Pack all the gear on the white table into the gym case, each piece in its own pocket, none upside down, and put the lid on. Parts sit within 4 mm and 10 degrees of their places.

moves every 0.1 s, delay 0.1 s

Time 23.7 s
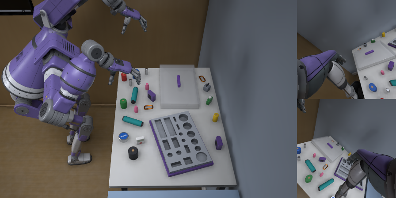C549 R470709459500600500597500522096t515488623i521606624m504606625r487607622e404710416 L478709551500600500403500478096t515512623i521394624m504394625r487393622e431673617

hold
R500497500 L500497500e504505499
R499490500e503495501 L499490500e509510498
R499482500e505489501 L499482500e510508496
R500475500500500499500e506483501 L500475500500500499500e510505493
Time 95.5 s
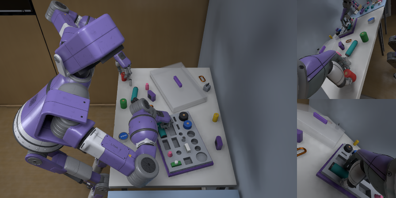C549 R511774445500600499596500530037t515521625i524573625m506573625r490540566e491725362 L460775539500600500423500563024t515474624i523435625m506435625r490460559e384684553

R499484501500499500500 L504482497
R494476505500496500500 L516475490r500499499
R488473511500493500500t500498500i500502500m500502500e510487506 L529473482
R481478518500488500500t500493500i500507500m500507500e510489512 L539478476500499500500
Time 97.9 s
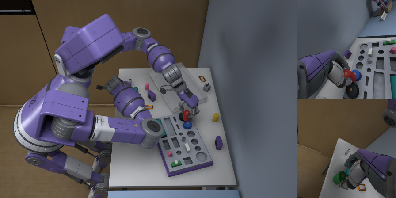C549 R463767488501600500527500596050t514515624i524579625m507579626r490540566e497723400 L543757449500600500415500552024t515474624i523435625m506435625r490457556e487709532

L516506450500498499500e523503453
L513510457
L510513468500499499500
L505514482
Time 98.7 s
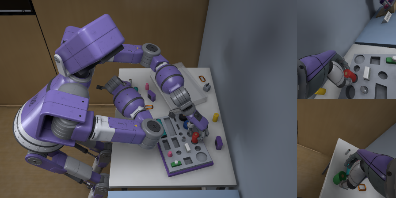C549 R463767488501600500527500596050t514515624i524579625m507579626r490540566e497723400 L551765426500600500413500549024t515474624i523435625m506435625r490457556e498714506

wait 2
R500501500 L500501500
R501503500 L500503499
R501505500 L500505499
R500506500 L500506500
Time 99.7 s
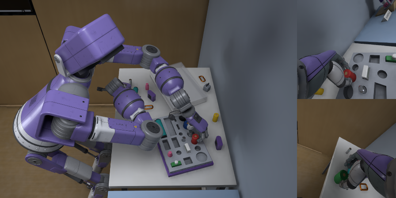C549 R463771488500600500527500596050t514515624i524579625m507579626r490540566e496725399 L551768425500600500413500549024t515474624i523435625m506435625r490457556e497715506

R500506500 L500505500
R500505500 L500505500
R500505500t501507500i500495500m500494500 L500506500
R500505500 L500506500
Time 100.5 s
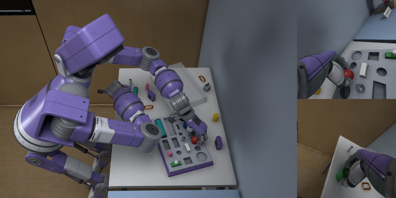C549 R463774488501600500527500596035t515522625i524572625m507571626r490540566e495727399 L551773426500600500413500549025t514475624i524435626m506434626r490457556e496718505

Rt500499500i500495500m500494500 Lt500502500i500497500m500498500
Rt500499500i500495500m500499499 Lt500502500i500497500m500497500
Ri500494500 Lt500504500i500495500m500494500r500501503
Rt500503499i500499500m500498499 Li500495500r500502506
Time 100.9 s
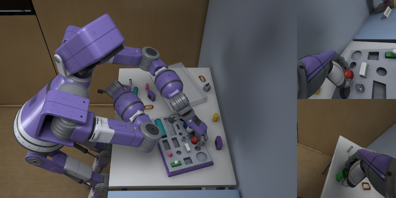C549 R463774488501600500527500596032t515520625i524567626m507568626r490540566e495727399 L551773425500600500413500549030t514477624i524431625m506432626r490457556e496718505

Rt500508498i500498499m499495499r500500499 Lm500496500r500502508
Rt501511498i499497499m499494499r500500497
R501496500 L500496500t501500500r500500504
R501488499i499496499r500500497 L500488500r500500502e503491502
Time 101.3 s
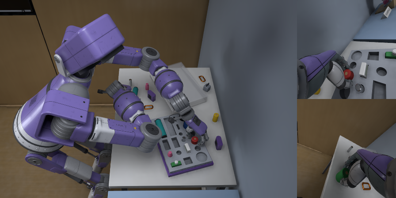C549 R463774488500600500527500596030t515522624i524567626m506567625r490540564e495727399 L551773425500600500413500549038t514480624i524427625m506427626r490460564e496718505

R508480495500501500500m500494498r500500497 L501480505500498500500e503487506
R519475489500503500500 L505476517500493500500r500500501e501487512
R530476483500505500500t500510498r500500497 L509478528500488500500t500504500i500496500m500496500
R538479477500506500500i499495499r500500497e509479467 L511485537500485501500
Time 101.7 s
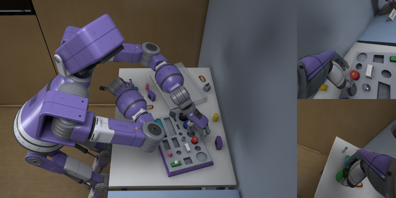C549 R469765484501600500530499595029t516522624i524566625m506567625r490540561e497723396 L552764430500600500410500543038t515480624i524427625m506427626r490460566e497714508

R541484475500507500500t500512498m500494498e507479462 L513491542500483500500
R542488475500507500500m500493498r500501497 L513495543500482500500
R543490475499507500500 L513497544500482500500
R544491474499508500500i500494498 L514498544500482500500
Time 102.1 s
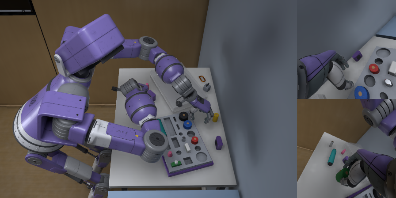C549 R487759473501600500540499592029t515523624i523566626m506567626r490541557e500714381 L558760448500600500402500518046t515484624i524423626m506423626r490460566e494711517

R543492474500508500500r500501499 L514499544500482500500e493496516
R544492474500507500500 L514500544501482500500e494495514
R542493475500507500500 L513500543501483500500e494496512
R543493475500507500500 L513499543500483500500
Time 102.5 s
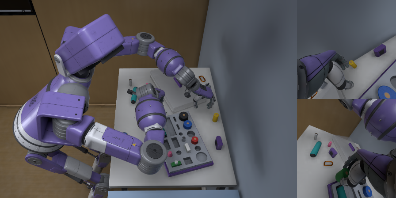C549 R506755462500600500550500587029t515522625i524566625m506566626r490542556e498709366 L564760468500600500400500491046t515484624i524423626m506423626r490460566e491710524

R543493475500507500500 L514500544500482500500
R542494475500508500500e495490484 L513501543500482500500
R544496474500508499500e496490487 L513500544500482500500
R544499474500508499500 L513501544501482500500
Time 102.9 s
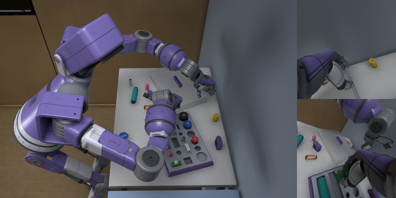C549 R525752451500600500560500580029t515522625i524566625m506566626r490542556e496705358 L570760487500600499407500464046t515484624i524423626m506423626r490460566e489710528

R542504474500507500500 L513503543501483500500
R541510476500507500500 L514504543500483500500e501497499
R534517480499506500500 L513506542500483500500e503497497
R522522487500504499500 L512510538501484500500
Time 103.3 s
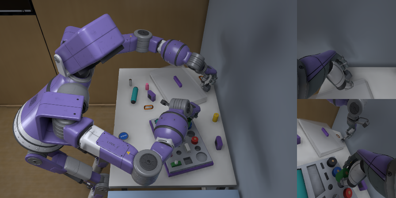C549 R543755440500600500568500573029t515522625i524566625m506566626r490542556e494704354 L576761507500600499419499441046t515484624i524423626m506423626r490460566e489709529

R512522493500502499500 L509514531501487500500
R504517497 L506514518500493499500
R500510500 L502511508500497499500
R500504500 L500506503
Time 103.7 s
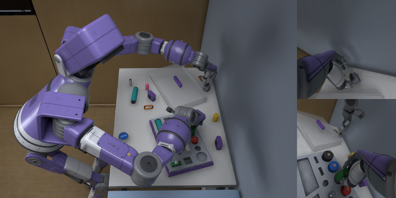C549 R548764437500600500570500572029t515522625i524566625m506566626r490542556e493708355 L579767518500600499430499429046t515484624i524423626m506423626r490460566e490710526

R500501500 L500502500
hold
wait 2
R500500500499500500500 L500501499
R500501500497500500500 L500503499
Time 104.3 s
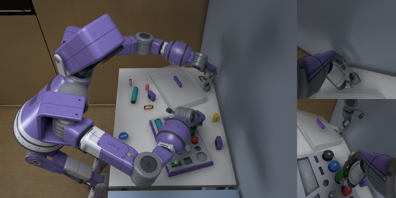C549 R548764437501600500570500572029t515522625i524566625m506566626r490542556e493709355 L579768518500600500430500429046t515484624i524423626m506423626r490460566e490711526

R500502501496500499500 L500505500
R500503501 L500506500
R500503501 L500505500
R500504500 L500505500
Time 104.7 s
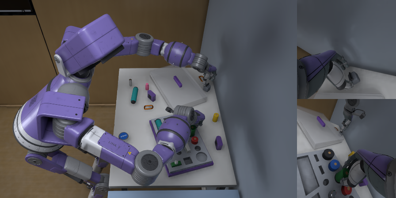C549 R548765437502600496570502572029t515522625i524566625m506566626r490542556e494709356 L579770518500600500430500429046t515484624i524423626m506423626r490460566e490712525

R500505500 L500505500
R500505500 L500505500
R500504500 L500505500
R500504500 L500505500
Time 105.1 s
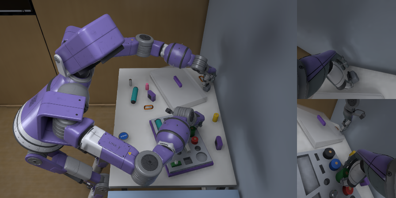C549 R548767437501600496570502572029t515522625i524566625m506566626r490542556e494710356 L579772518500600500430500429046t515484624i524423626m506423626r490460566e490713525

R500505500 L500505500
R500505499i499496499m500493497r500501500 L500506500
R500505499 L500506500
R500505500 L500505500
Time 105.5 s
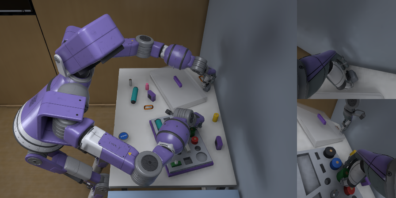C549 R548769437502600496570502572029t515522625i524566625m506566626r490542556e494711357 L579774518500600500430500429046t515484624i524423626m506423626r490460566e490714524

R500505500 L500505500
R500505500 L500505500
R500505500t500507499i499497500m500496499e501498501 L500505500t500494500i500505500m500506500
R500505500t500501500i500499500m500499500e501498501 L500505500
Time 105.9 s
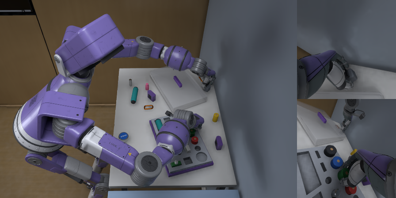C549 R548771437501600496570502572029t515522625i524566625m506566625r490543556e493712357 L579777518500600500430500429046t515484624i524423626m506423626r490460566e490715524

R500503500t500499500i500501500m500501500e500501501 L500504500t500494500i500505500
Rt500499500i500502500m500502500 Lt500496500i500505500m500506500
Rt500498500i500503500m500502500 Lt500496500i500505500m500506500
Rt500498500i500503500m500503500 Lt500496500i500505500m500506500
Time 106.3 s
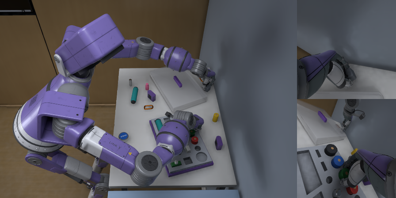C549 R548773437502600496570502572032t515520625i524567625m506568625r490543556e494712357 L579778518500600500430500429033t515477624i524429626m506429626r490460566e490716523

Rt500494500i500507500m500508500r500499503 Lt500501500i500506500m500501500
Rt500496500i500507500r500499505 Lt500498500i500501500m500502499
Rt500499500r500499505 Lt500493498i500502499m500504498r500500499
Rr500499506 Lt501487497i499503499m500505498r500500497
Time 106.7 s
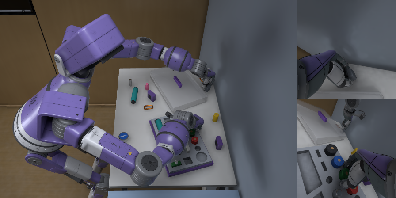C549 R548773437501600496570502572043t515516625i524574625m506574626r490542558e494712357 L579778518500600500430500429030t515478625i524433626m506433626r490460566e490716523

Rr500499505 Lt501486497i499505499m500506498
R500496500r500499504 L500496499i499506499r500500497
R500488500r500499502 L500487499500501500500t501489498r500500497
R499478496500501500500 L498475494500504500500
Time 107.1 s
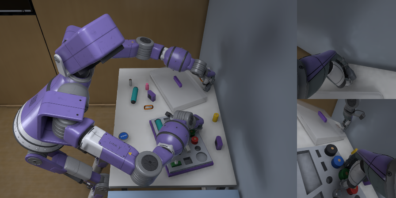C549 R548772437501600496570502572044t515517625i524576625m506576626r490541565e494712357 L579778518500600500430500429027t515475624i524432626m506433625r490459563e490715523

R495470487500503500500 L495466483500509500500r500500497e497484514
R490468476500506500500 L491466473500513500500
R486472465500509500500 L489474466500517500500r500499497
R484479459501511501500 L488484464500518501500
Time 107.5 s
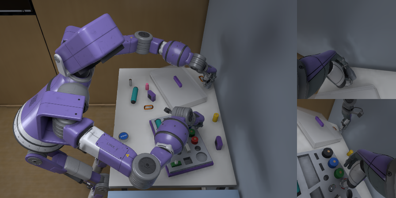C549 R546760431502600496573502568044t515517625i524576625m506576626r490540566e491706351 L577765511501600500422500438028t515476624i524433626m506433625r490459560e489710529

R483483457501511501500e474488464 L488488464500518501500
R482486455500511500500e471488465 L488492463500519500500t500488497r500499498
R482488455500512500500e468489467 L488495463500519500500
R482489453501512501500 L488497462499520500500
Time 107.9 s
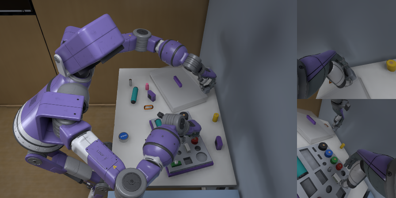C549 R538752413501600497584501555044t515517625i524576625m506576626r490540566e480701335 L572759495500600501407501462027t515476624i524433626m506433625r490458557e487709531

R482490454501512501500 L488498463499519500500e501498499
R482491455500512501500 L488499464500518501500e503498497
R482490454500512500500 L488499463500519501500e504499495
R482490454500512500500 L487500462500519500500
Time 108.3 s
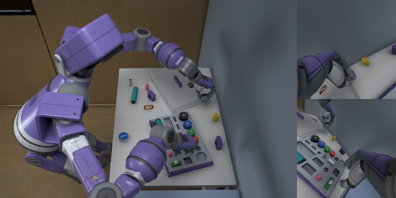C549 R530748392500600498592500538044t515517625i524576625m506576626r490540566e463697322 L566758479500600500400500490027t515475624i524433626m506433625r490458556e488708530

R482490454500511500500 L488499462499519500500
R482491455501511501500 L488500464499519500500
R482490454501512501500 L488499464500519500500
R482490454500512500500 L487499462500519500500
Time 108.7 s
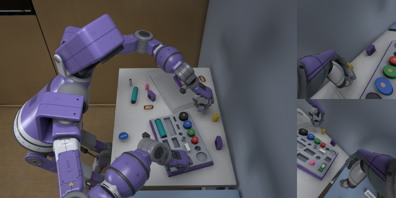C549 R522743372500600499598500522044t515517625i524576625m506576626r490540566e444693314 L561758462500600500402500520027t515475624i524433626m506433625r490458556e490709527

R483491456500511500500 L488499462500519500500e508498487
R485492463500509500500 L488500463500519501500e508497486
R490494473500507500500 L488499463499519501500e508499484
R494496484500505500500 L488499463499519500500e508500483
